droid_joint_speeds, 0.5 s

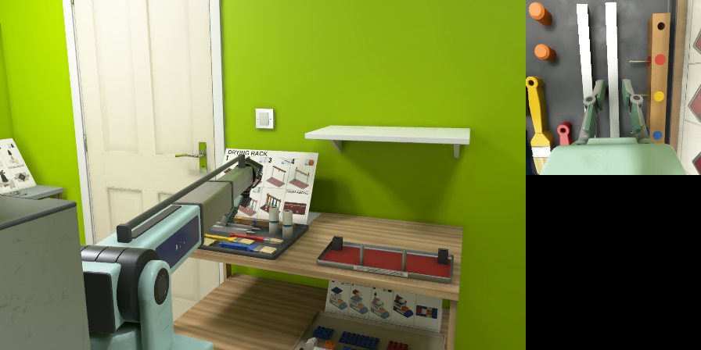R joints -12 90 258 258 27 -84 -79, 1004 309 833, 0 46 -89, 100 0 0, 29. Torso joints 545. Base. Camera -466 -503 1337, 89 40 -19, 41 -91 -2

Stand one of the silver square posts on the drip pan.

[0.00, 0.00, 0.000, 0.000, 0.00, 0.00, 0.00, 1.00, 0.000, 0.000, 0.000, 0.000]
